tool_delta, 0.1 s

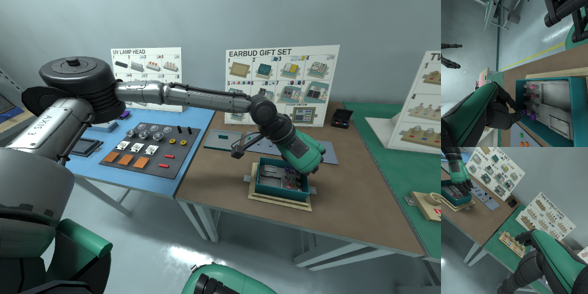R 472 192 -40, 0 100 0, 15 0 99, 96, tips 15 -12 123, 21 106 124, 4 106 125, -13 107 122, -28 104 102. L 198 354 248, 41 84 36, -55 -9 83, 0, tips 14 -39 124, 16 -55 126, 6 -44 73, -10 -40 64, -22 -39 58. Base. Camera 427, -5 72 69, 100 7 0

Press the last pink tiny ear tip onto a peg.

R500500500t500500500i500500500m500500500r500500500l500500500 L502500497493513485504t501506500i499495500m500500501r500500502l500500500 B500500500
